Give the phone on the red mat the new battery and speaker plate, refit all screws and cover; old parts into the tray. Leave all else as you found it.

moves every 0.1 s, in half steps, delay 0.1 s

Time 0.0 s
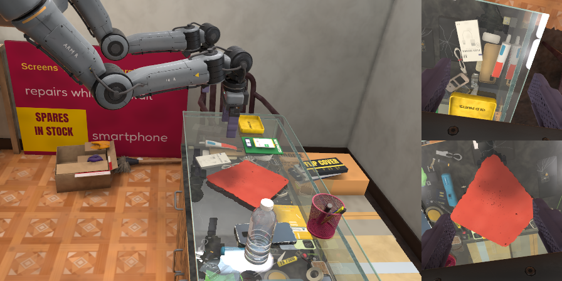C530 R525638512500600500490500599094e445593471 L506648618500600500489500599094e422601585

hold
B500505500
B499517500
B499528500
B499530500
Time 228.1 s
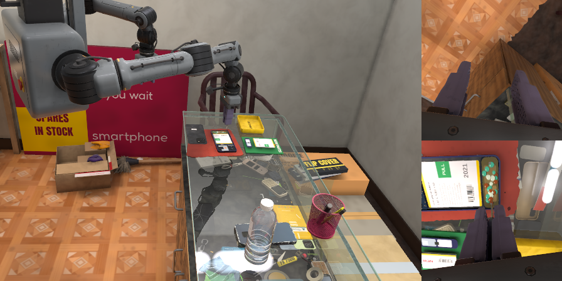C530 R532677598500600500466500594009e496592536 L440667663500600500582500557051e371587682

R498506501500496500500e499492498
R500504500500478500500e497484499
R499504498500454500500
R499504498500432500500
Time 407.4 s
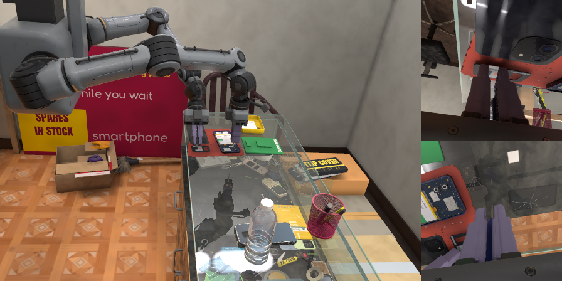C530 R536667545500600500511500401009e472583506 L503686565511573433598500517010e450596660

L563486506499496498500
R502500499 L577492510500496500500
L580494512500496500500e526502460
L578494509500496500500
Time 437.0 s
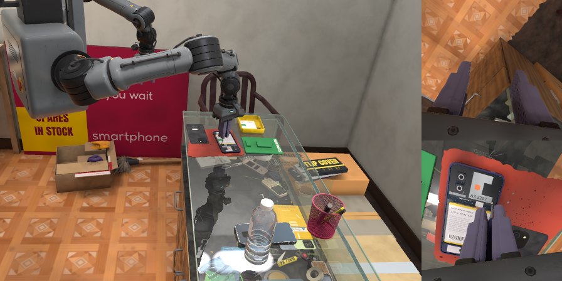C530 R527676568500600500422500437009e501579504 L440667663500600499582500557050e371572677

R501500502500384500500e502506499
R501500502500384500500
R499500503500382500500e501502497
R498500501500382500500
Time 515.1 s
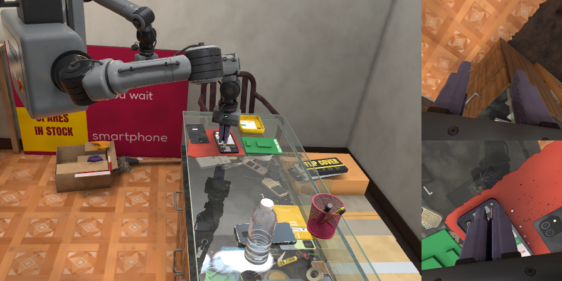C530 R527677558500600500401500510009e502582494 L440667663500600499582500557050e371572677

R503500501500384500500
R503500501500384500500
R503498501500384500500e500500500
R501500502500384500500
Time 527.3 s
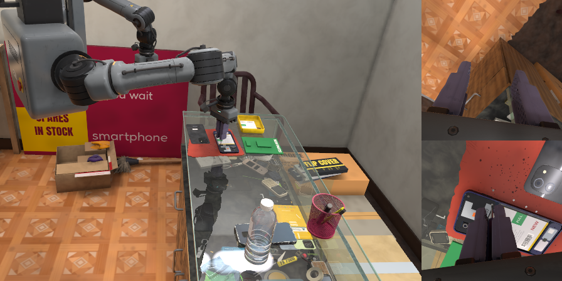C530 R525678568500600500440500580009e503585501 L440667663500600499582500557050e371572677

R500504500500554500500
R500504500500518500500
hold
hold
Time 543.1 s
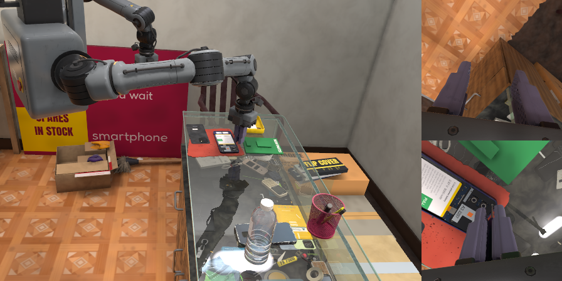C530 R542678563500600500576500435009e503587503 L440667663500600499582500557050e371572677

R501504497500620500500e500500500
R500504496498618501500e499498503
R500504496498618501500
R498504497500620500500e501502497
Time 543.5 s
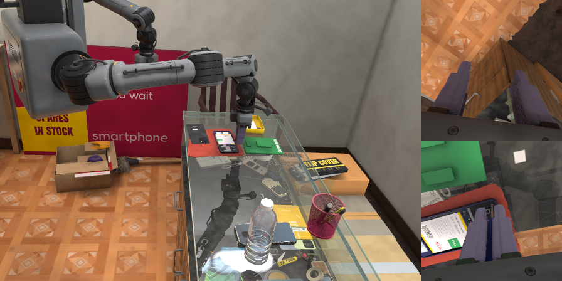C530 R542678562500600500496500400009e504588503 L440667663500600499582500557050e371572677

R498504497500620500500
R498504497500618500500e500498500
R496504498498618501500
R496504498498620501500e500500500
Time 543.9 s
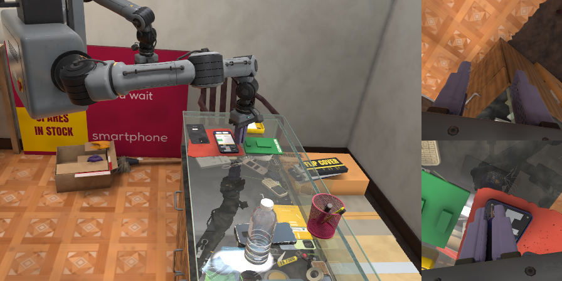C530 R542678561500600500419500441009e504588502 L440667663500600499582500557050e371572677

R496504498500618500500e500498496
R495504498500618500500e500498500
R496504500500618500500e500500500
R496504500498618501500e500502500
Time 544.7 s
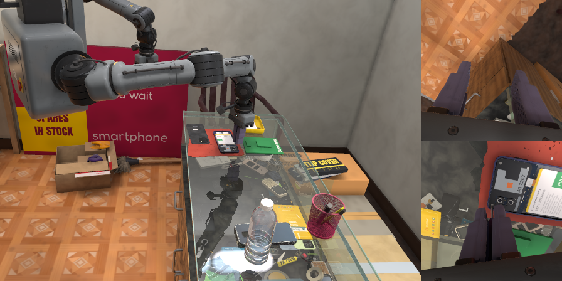C530 R541678562500600500456500590009e504588502 L440667663500600499582500557050e371572677

hold
R499504498501504502500
hold
R500504500500500500500
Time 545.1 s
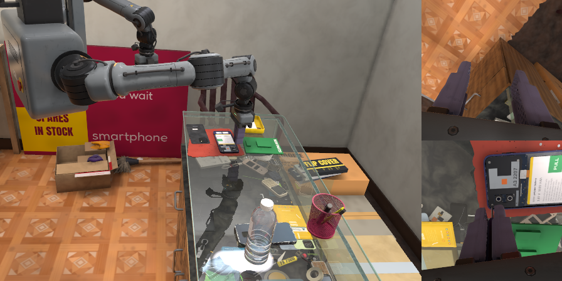C530 R541678562500600500470500595009e504589502 L440667663500600499582500557050e371572677

hold
hold
R497500499
R497494499
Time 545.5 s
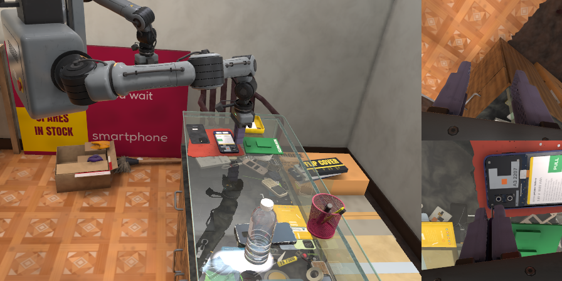C530 R541678562500600500470500596009e504589502 L440667663500600499582500557050e371572677

R500492500500468500500
R502494499500420500500e496478505
R503498498500392500500
R503498498500384500500
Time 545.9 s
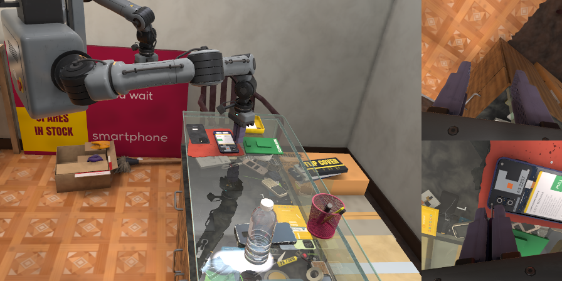C530 R541677562500600500435500576009e503587502 L440667663500600499582500557050e371572677

R502500499500384500500e493476508
R502500499500384500500
R503500501500384500500
R503500501500382500500e497490506
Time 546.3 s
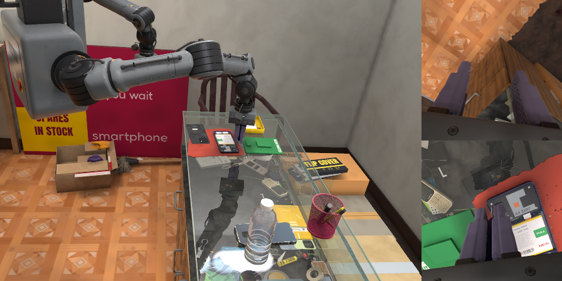C530 R541677561500600500400500497009e502582503 L440667663500600499582500557050e371572677

R503500501500384500500e501502502
R504498502500384500500
R504500502500384500500e499500503
R502500503500382500500e502508499
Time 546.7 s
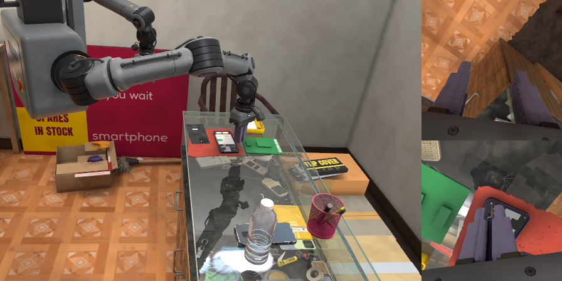C530 R542676562500600500440500420009e502580505 L440667663500600499582500557050e371572677

R500500500500382500500
R501500502500384500500e500500500
R500500504500384500500e502510496
R498500504500382500500
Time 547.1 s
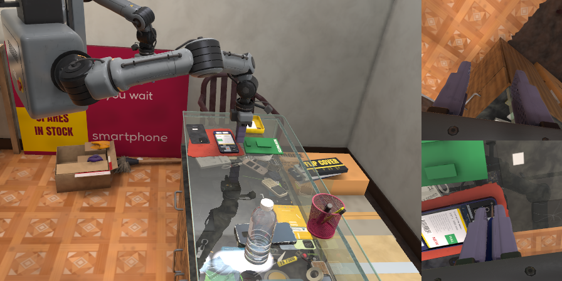C530 R542676562500600500525500403009e502581505 L440667663500600499582500557050e371572677

R498500501500382500500e500500500
R498500501500384500500e502508496
R497502499500384500500
R497500502500384500500e499496503
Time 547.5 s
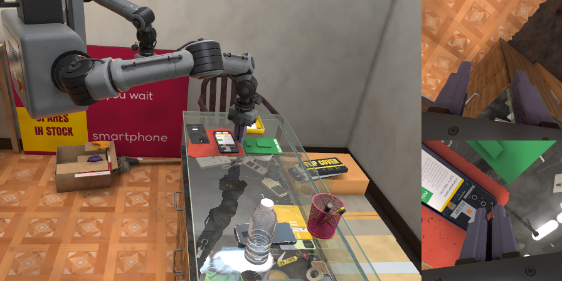C530 R542677563500600500591500459009e502582505 L440667663500600499582500557050e371572677

R497500502501382502500e500500500
R497502499501382502500e500500500
R496502498500384500500
R496502498500384500500
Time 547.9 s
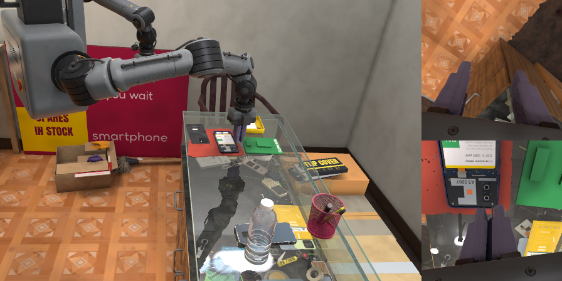C530 R541677563500600500589500546009e502581505 L440667663500600499582500557050e371572677

R500502500500414500500
R500504500500462500500
R500504500
R499504498
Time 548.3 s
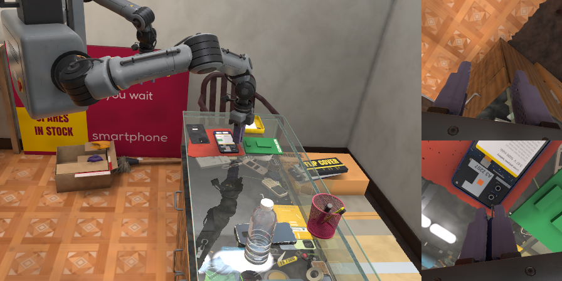C530 R541678563500600500555500584009e501578506 L440667663500600499582500557050e371572677

R500504500500514500500e505514497
R500504500500536500500e509526492
R500504500500560500500
R502504499500580500500
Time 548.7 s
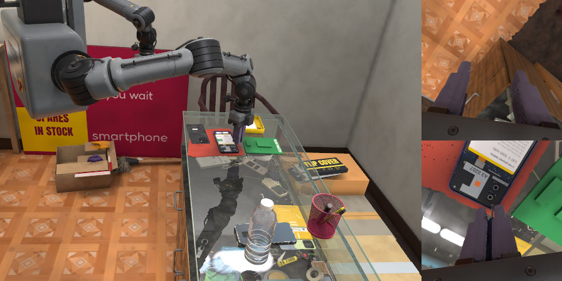C530 R541678563500600500570500572009e502581505 L440667663500600499582500557050e371572677

R503504501500596500500
R503504501500610500500
R502504499500616500500e504518500
R502504499500618500500
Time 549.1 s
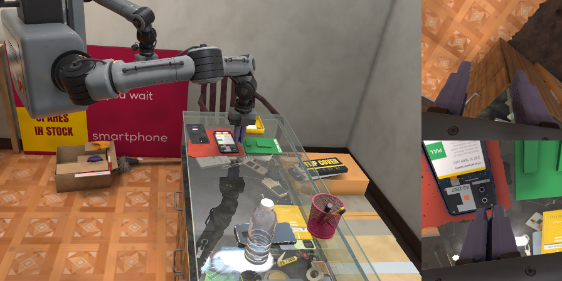C530 R541678563500600500600500504009e503586504 L440667663500600499582500557050e371572677

R502504499500618500500e503516498
R501504497500620500500e502508499
R501504497500620500500e500500500
R501504497500618500500e501504497
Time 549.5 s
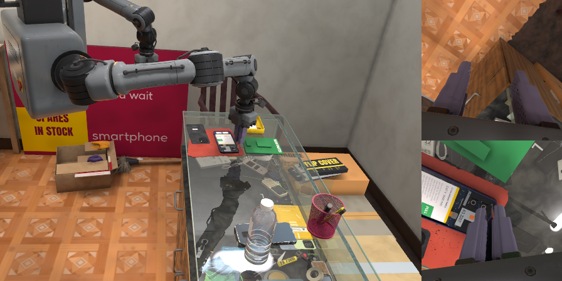C530 R542678562500600500566500425009e504588503 L440667663500600499582500557050e371572677

R500504496500618500500e501502497
R498504497500620500500e501502497
R498504497500620500500e501502497
R498504497500618500500e501504497
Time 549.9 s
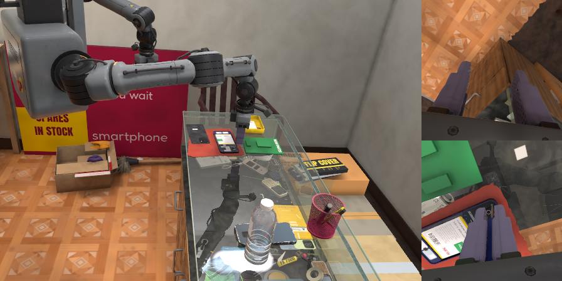C530 R542678562500600500482500402009e504588503 L440667663500600499582500557050e371572677

R498504497500618500500e501502502
R496504498498620501500e500502500
R496504498500620500500e500498500
R496504498500618500500
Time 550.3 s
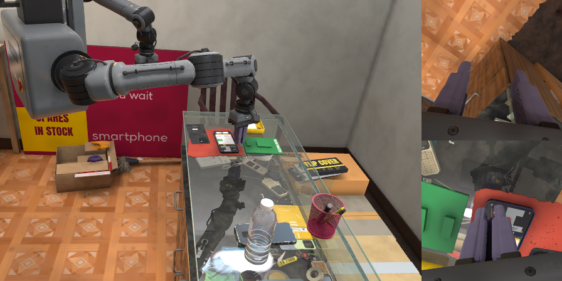C530 R542678561500600500412500453009e504588502 L440667663500600499582500557050e371572677

R497504499500618500500e500500500
R496504500500618500500
R496504500500618500500e501502502
R496504500501618502500e500498504
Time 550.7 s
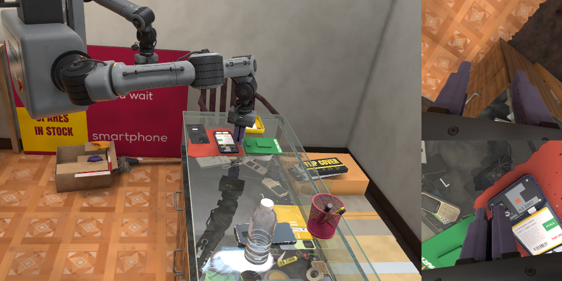C530 R541678561500600500408500540009e504589501 L440667663500600499582500557050e371572677

R497504502501610502500e499496503
R497504502500600500500
R498504501500570500500
R498504501500530500500
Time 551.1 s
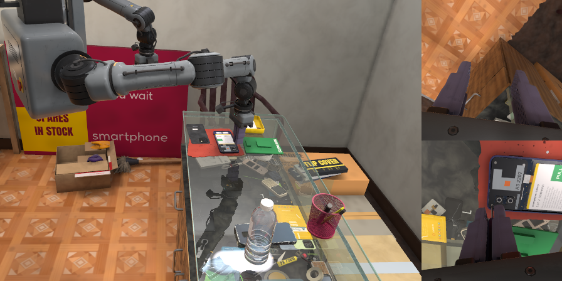C530 R541678562500600500463500593009e504588501 L440667663500600499582500557050e371572677

hold
hold
hold
R499498498
R499492498501492502500
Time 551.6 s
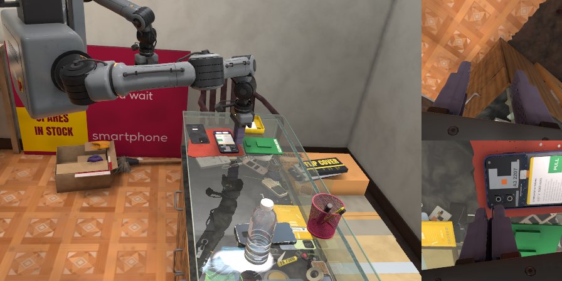C530 R541678562500600500470500595009e504589501 L440667663500600499582500557050e371572677

R502492499501452502500e497482506
R503496498500406500500e495474507
R502498499500386500500
R502500499500384500500
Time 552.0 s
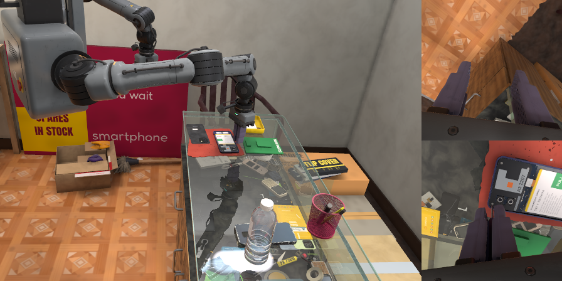C530 R541677561500600500437500578009e503586502 L440667663500600499582500557050e371572677

R502500499500384500500e493478508
R503498501499384498500
R503498501500382500500
R503500501500384500500e499496503
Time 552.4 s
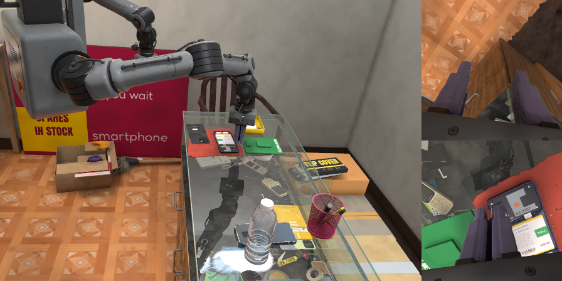C530 R541677561500600500400500500009e502581504 L440667663500600499582500557050e371572677

R503500501500384500500e502504499
R503500501500384500500e501502502
R502500503500384500500e499500503
R502500503500382500500e499500503
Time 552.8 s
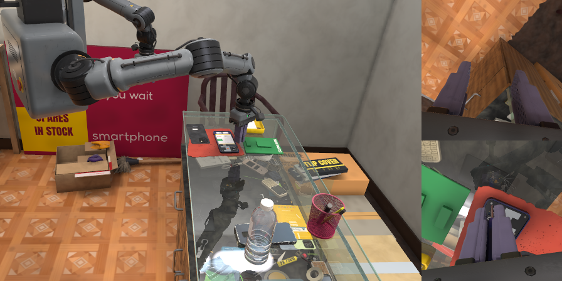C530 R542676561500600500430500429009e502581504 L440667663500600499582500557050e371572677

R501500502500382500500e501504502
R499500503500382500500
R499502503500384500500e500500500
R499500503500384500500e502508496
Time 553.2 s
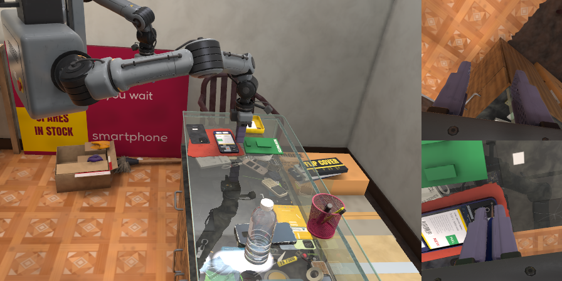C530 R542676562500600500512500401009e502581505 L440667663500600499582500557050e371572677

R498500501500384500500
R497500502500382500500e500500500
R497500502500382500500e502504499
R497500499501384502500e502504499
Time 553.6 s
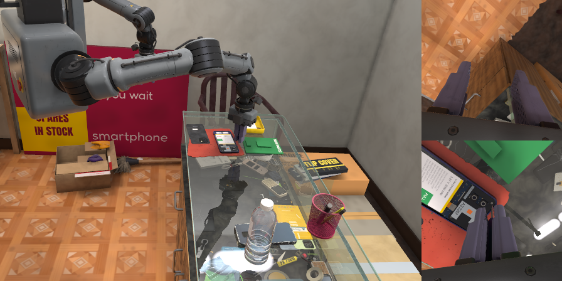C530 R542676563500600500591500458009e502581505 L440667663500600499582500557050e371572677

R497500499501384502500e500500500
R497502499500384500500
R497502499500382500500
R499502498500390500500
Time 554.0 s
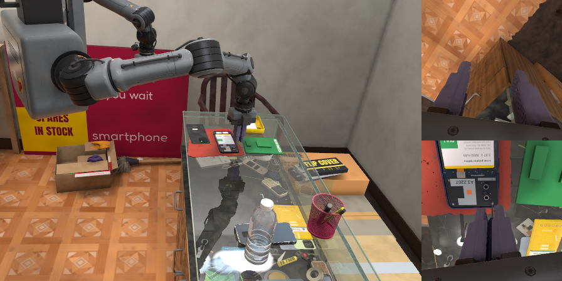C530 R541677563500600500590500544009e502580505 L440667663500600499582500557050e371572677

R499502498500434500500
R500504500500478500500
R500506500
R500506500500504500500e505512497
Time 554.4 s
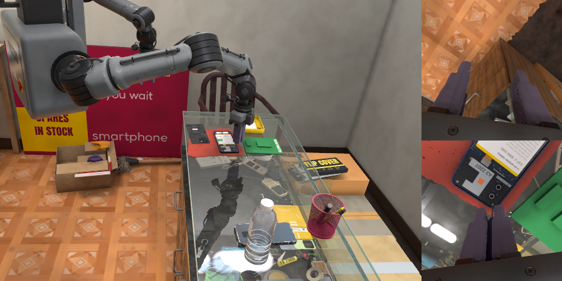C530 R541677562500600500555500583009e501578506 L440667663500600499582500557050e371572677

R500504500500522500500e508524491
R500504500500544500500
R500504500500568500500
R500504500500588500500
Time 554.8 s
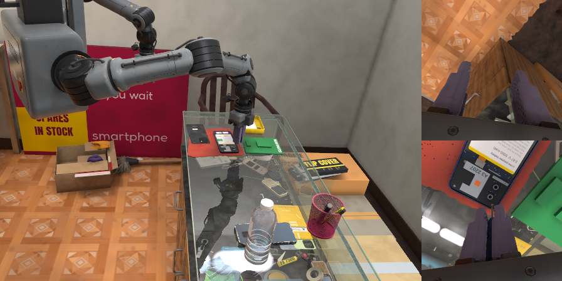C530 R541678563500600500568500573009e502581505 L440667663500600499582500557050e371572677

R502504499500602500500
R502504499500612500500
R502504499500618500500e505520497
R502504499500620500500
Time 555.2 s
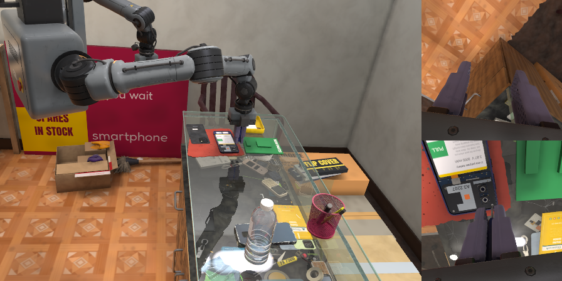C530 R541678563500600500600500508009e503586504 L440667663500600499582500557050e371572677

R502504499500620500500e502510499
R502504496500620500500e501504502
R501504497500618500500e500500500
R500504496500620500500
